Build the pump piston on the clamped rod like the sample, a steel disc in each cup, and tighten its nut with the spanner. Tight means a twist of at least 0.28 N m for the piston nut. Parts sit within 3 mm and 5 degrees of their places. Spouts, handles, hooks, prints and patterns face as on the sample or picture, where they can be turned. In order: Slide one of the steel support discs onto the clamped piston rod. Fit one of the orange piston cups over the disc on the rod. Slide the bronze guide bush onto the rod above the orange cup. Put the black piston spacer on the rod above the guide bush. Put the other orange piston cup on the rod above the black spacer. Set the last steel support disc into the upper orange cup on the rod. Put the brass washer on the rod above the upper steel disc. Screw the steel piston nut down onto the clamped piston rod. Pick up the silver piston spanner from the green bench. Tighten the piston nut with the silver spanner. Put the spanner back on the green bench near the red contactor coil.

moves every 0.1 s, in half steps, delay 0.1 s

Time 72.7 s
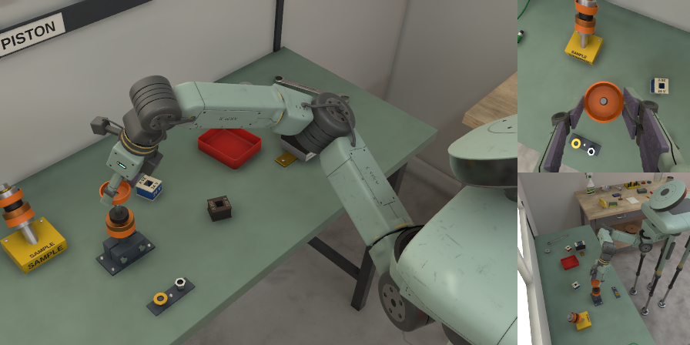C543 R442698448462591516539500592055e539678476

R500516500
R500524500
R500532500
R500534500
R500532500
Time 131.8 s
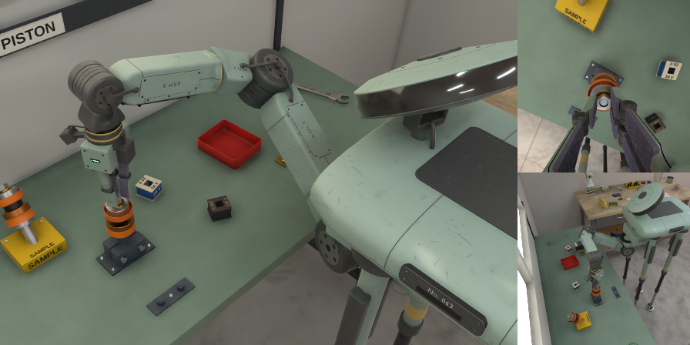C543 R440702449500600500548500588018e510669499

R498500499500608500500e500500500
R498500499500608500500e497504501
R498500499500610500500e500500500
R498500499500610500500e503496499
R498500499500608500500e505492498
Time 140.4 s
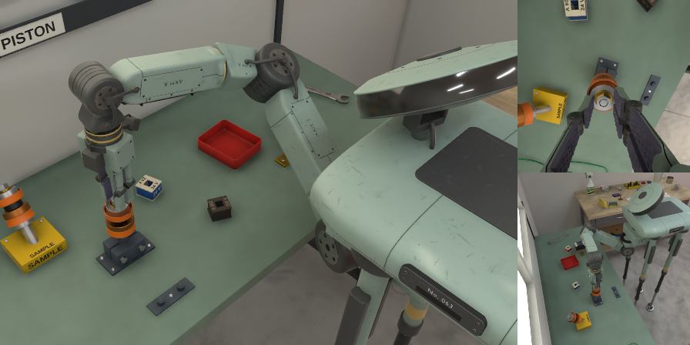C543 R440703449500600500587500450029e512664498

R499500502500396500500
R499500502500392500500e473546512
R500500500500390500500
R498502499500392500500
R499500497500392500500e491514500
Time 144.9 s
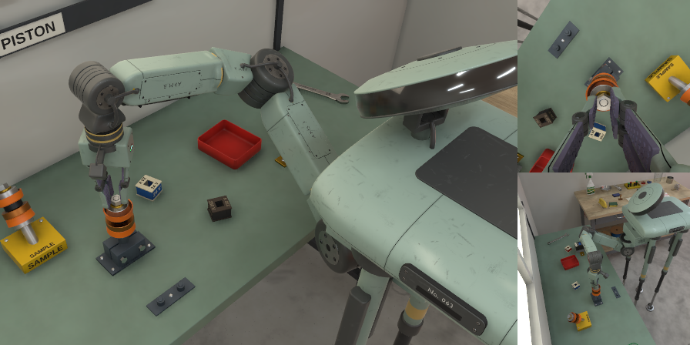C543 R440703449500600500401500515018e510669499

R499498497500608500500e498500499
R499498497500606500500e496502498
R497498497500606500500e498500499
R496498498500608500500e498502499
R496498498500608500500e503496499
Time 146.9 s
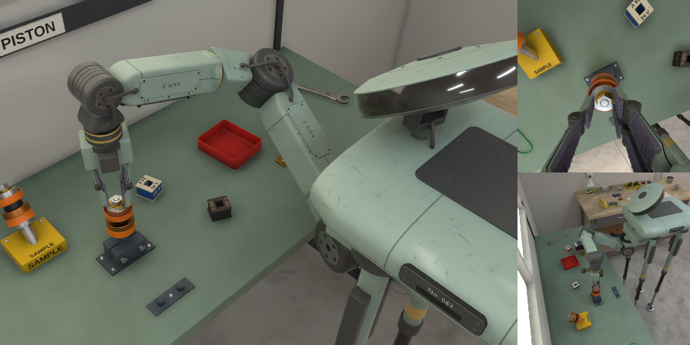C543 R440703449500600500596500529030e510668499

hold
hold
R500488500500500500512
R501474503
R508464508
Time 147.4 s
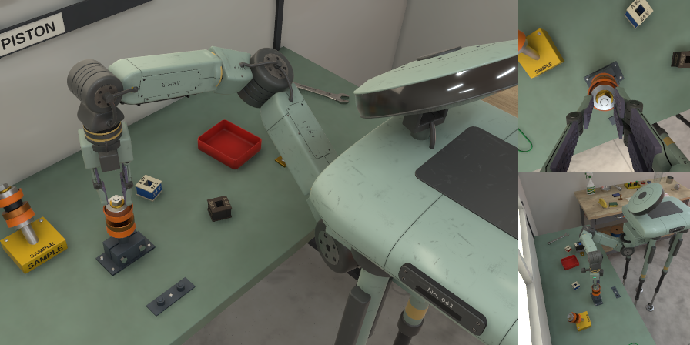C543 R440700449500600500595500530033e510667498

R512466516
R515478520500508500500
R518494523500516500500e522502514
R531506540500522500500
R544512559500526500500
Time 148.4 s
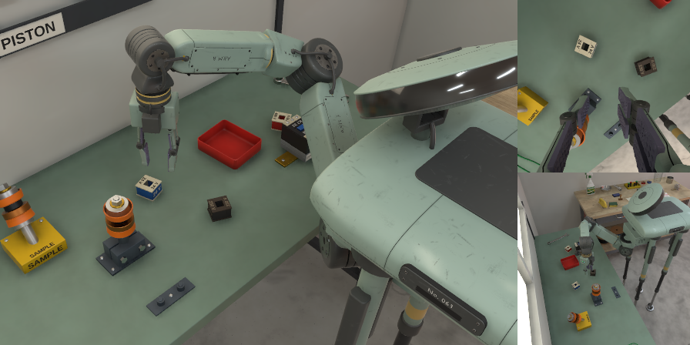C543 R462700477499600499599501486042e541669511

R566516583501538498500e587516516
R564516583501538498500e585516511
R563516585501538498500
R564516583501536498500
R567518586501538498500
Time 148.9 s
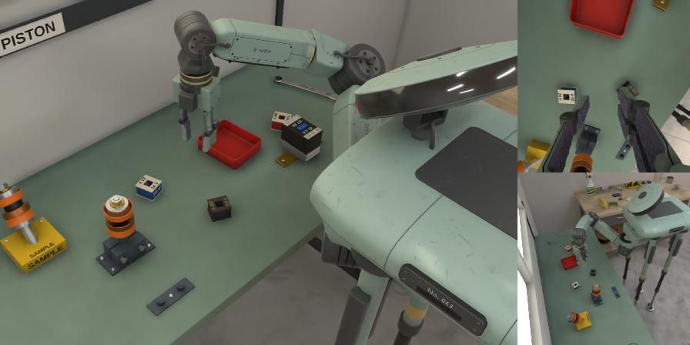C543 R480705500500600500588500453042e564673514

R566516583500538500500
R566516583500538500500e569520493
R567516586501538498500e562520492
R566518583501536498500
R566518583501538498500
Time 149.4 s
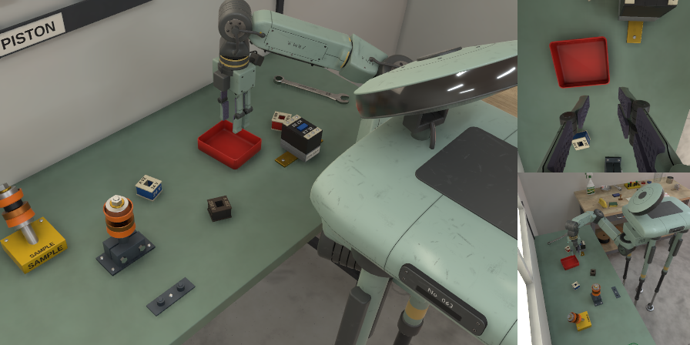C543 R496709520500600499569500427042e580678512

R564516583500538500500
R563516585500536500500
R565516585503538499500
R564516583503538499500e528512490
R566518583501538498500e522514494
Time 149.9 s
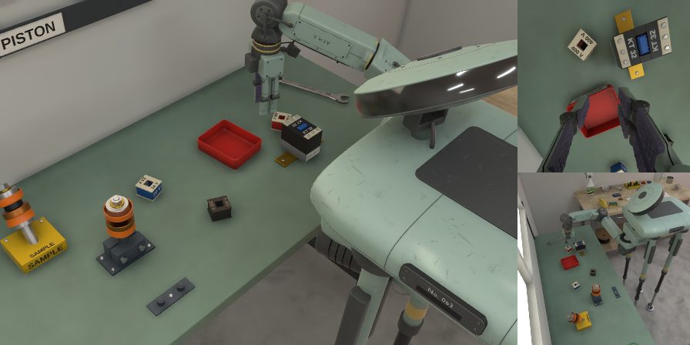C543 R514713543500600500539500408042e592680508

R566518583500538500500e517512496
R564516583501536498500
R565516585503538499500
R565518585503538499500
R562518582501536498500
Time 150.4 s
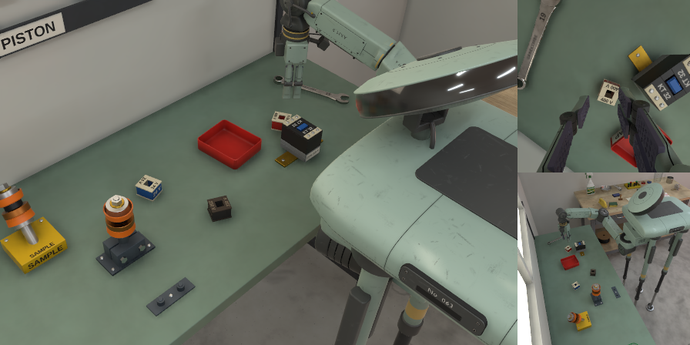C543 R533718566500600499504499400042e596683508

R564518583501538498500
R562518582502538501500
R561516581502536501500
R554514572503532499500
R541512557503526499500
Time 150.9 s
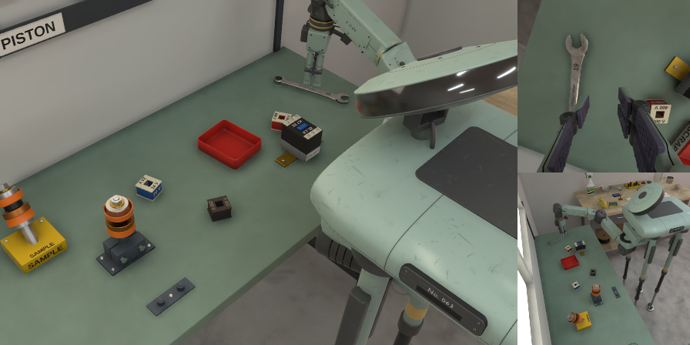C543 R552723589500600499467499406042e590686512

R525508537503522499500
R516508524501518498500
R514520523501510498500
R517534525
R510536517
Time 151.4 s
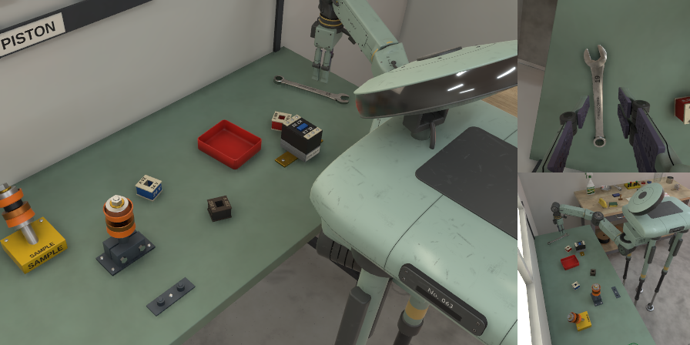C543 R557727597500600499455499411042e586688514

R503530508
R501516503
hold
hold
hold
R498514499500502500500
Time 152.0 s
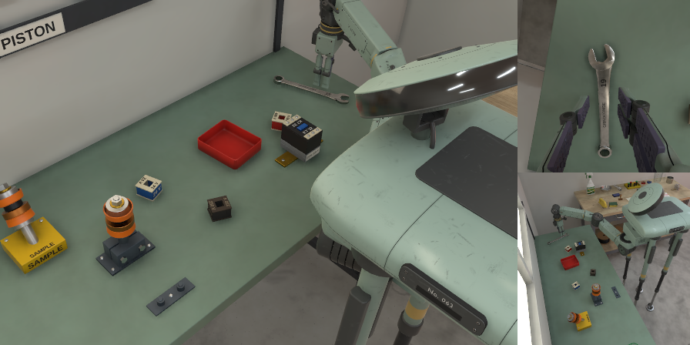C543 R559732598500600500455500411042e586691515

R500528500
R500538500
R500538500
R501534498
R500526500
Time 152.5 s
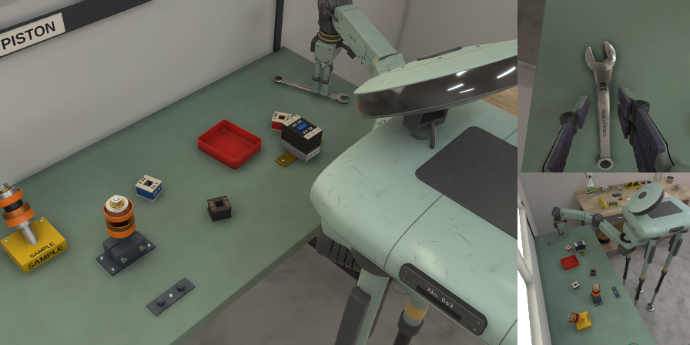C543 R558740598500600500454500411042e589695515

R500514500
hold
hold
R500500500500500500468
hold
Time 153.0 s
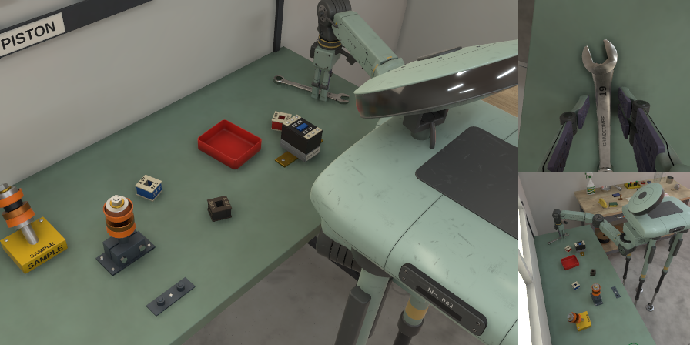C543 R558743598500600500454500411042e589696515

hold
hold
hold
hold
hold
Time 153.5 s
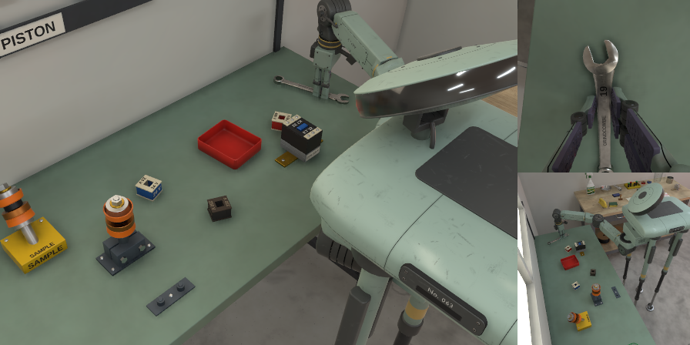C543 R559743598500600500454500411021e589696515

hold
hold
hold
R500486500
R500470500
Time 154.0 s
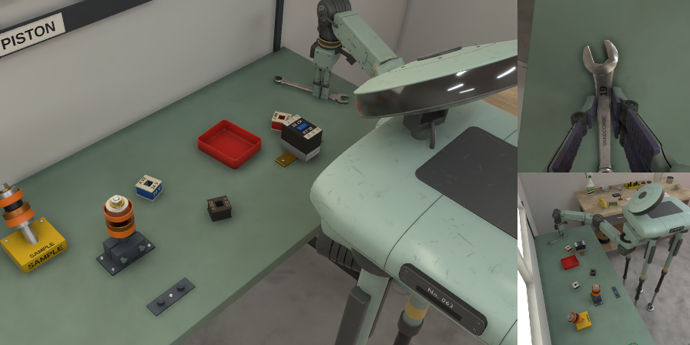C543 R559742598500600500454500411021e589695515

R497442497
R495424491
R489430480
R486450472500498500500
R487470475500488500500
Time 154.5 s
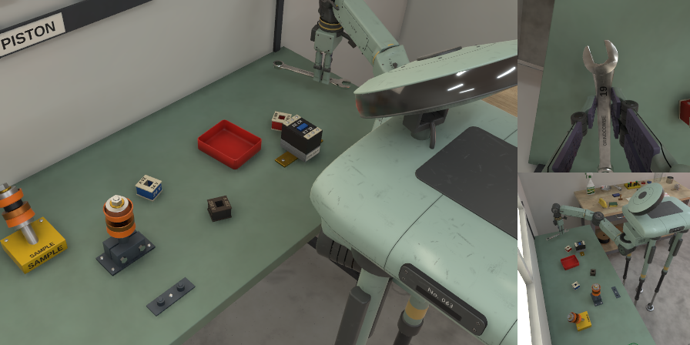C543 R557727595500600500454500411021e587689514

R488484477499476502500e517504492
R482488470499466502500e522506490
R478490460500464500500e526498485
R473488451500462500500
R469488445499462502500
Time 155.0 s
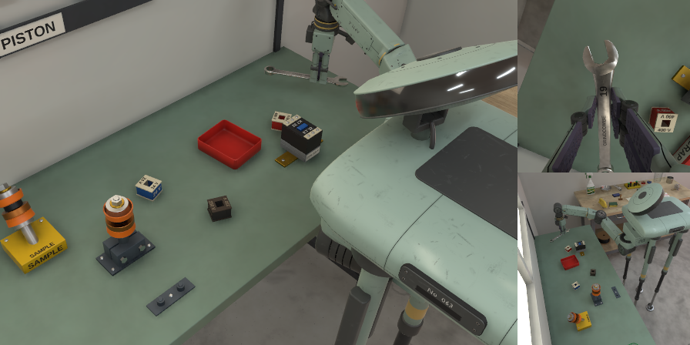C543 R552723586501600500479501402021e593687511

R467486442499462502500
R467486440499460502500
R467486440500462500500
R467488442498462499500
R468488443497462501500
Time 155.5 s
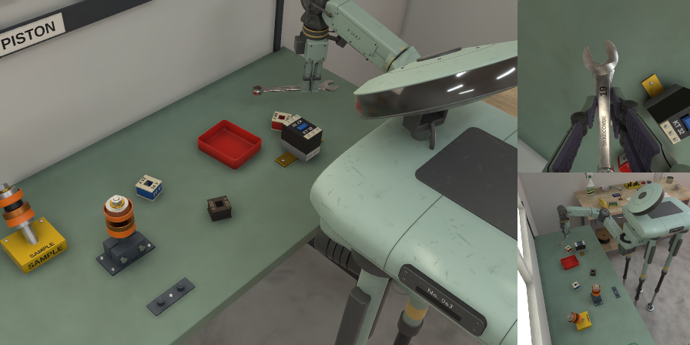C543 R543720570500600501515501401021e600686506

R468488443499462502500
R467488440499462502500e511480485
R468488443498462499500e507472484
R467488442498462499500
R467488442499462502500
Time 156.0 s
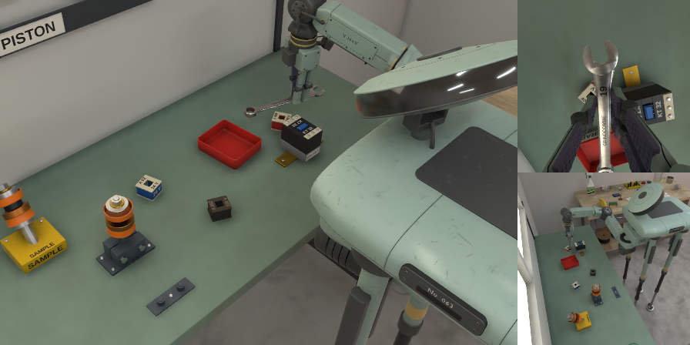C543 R533717553501600500553500415021e603681502

R468488443499462502500
R469488441499462502500
R467488442498462499500
R468488443498464499500
R467488442500462500500
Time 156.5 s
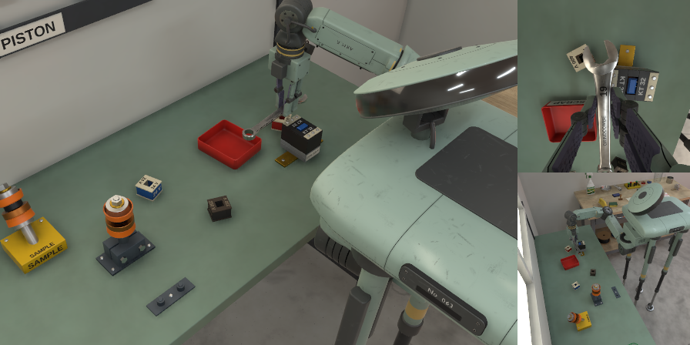C543 R525714539500600500577500436021e603681502

R467488440499462502500
R468488443497462501500
R468488443498462499500
R467488442500462500500
R467488442499462502500e478504516
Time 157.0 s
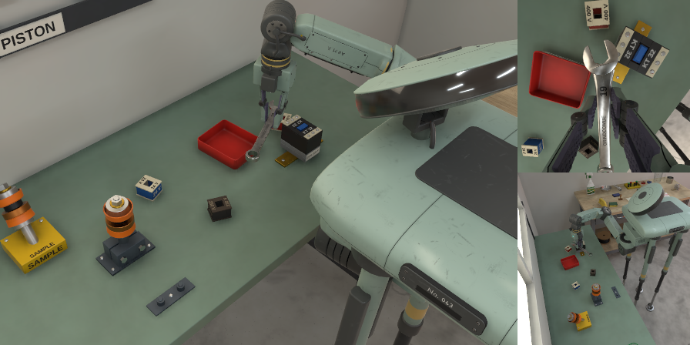C543 R515711521500600501596500471021e599680504

R468490443497462501500e472506518
R467490442498462499500
R468488443500464500500
R467486440500462500500
R468488443500462500500
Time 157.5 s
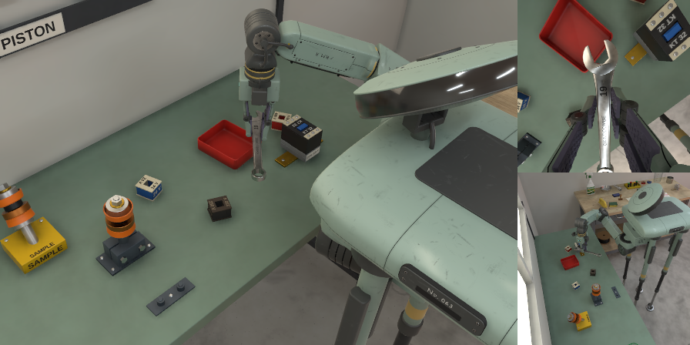C543 R506708505500600501600500506021e591679509

R467490442498462499500
R467490440497462501500
R467488442499462502500
R468488443500460500500
R467488440498460499500e443496516
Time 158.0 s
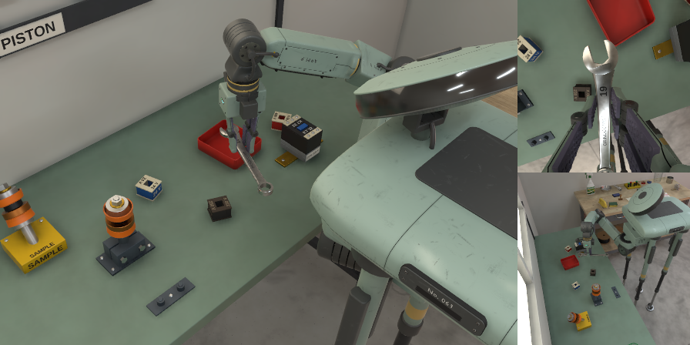C543 R497705490500600501591500542021e579677512

R467488440498462499500e441496516
R468488443500464500500
R467488442500462500500
R467488440497462501500
R468490443497462501500
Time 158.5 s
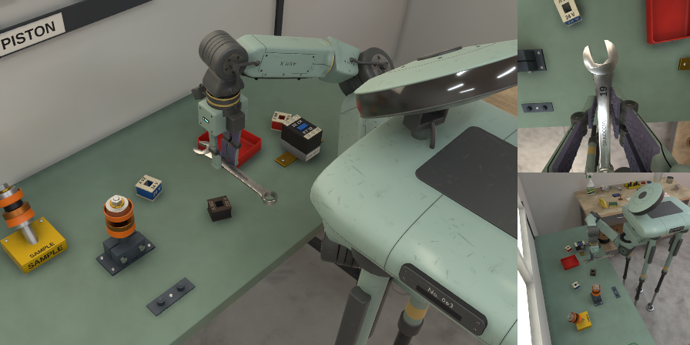C543 R488702474500600500570500571021e562674515

R468488443500462500500
R467488442500462500500
R467490440500462500500
R468490443500462500500
R470488448499464502500e435498489
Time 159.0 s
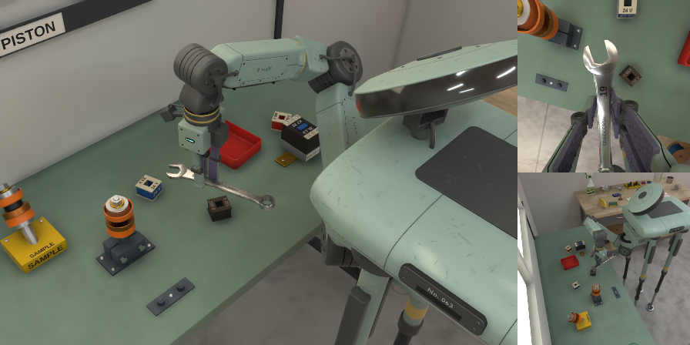C543 R480700459500600501544499590021e547671513

R476492459497468501500
R482498472498472499500
R477500477500482500500
R468504477
R460510482e454508491
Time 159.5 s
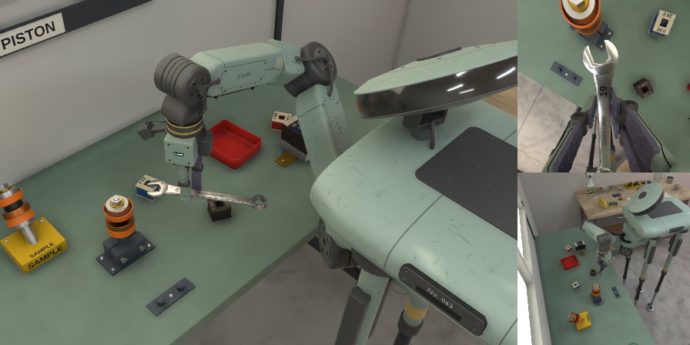C543 R473699449500600500521500598021e531670510

R455514489e450516494
R458516492
R467512495
R484504497
R496500500
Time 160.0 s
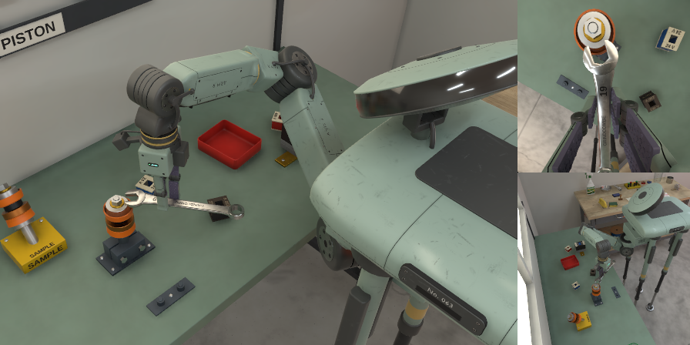C543 R463702447500600500521500598021e523672508

hold
hold
R497500501
R493502501498500499500
R491502500
R493500501
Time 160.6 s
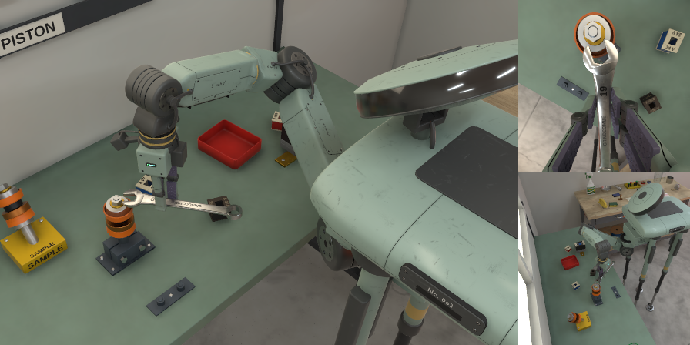C543 R462703448500600500521500598021e522673508

R496500500
R499500497
R498500495
R499498493501504498500
R497498488501514498500
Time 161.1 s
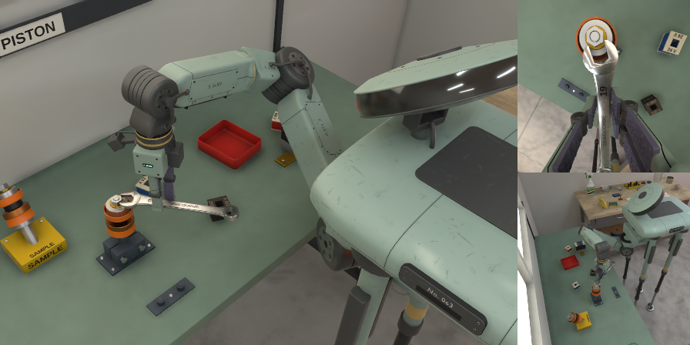C543 R461703447500600500521500598021e521672507

R495498481500524500500
R494498478499528502500
R492498479497528501500
R490498483498524499500e490492489
R490498487498518499500e484504493
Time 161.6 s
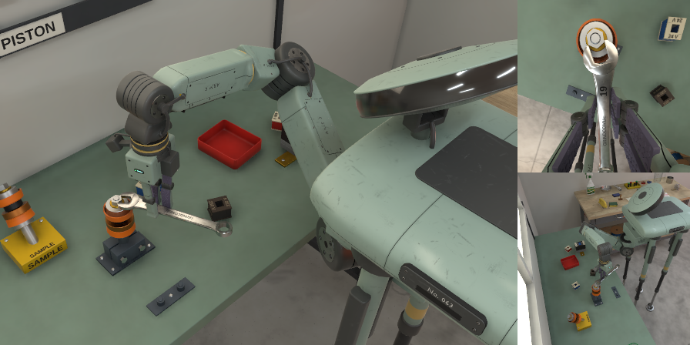C543 R460703443500600500542500591021e521667504

R492500492499508502500e482514501
R495500498499502502500e483518504
Re488512501
hold
hold
